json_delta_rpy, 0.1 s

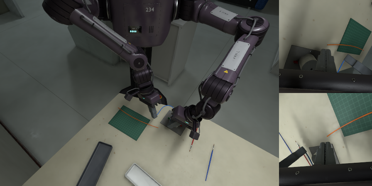R 476 50 858, 40 27 -88, -73 -49 -48, 0. L 529 119 857, -14 -47 -87, -25 -83 49, 0. Base. Camera 862 -26 1510, -62 1 -78, 3 100 0

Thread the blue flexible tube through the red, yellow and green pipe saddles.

{"base": {"forward": 3.9, "left": 14.7, "turn_left": -0.5}}
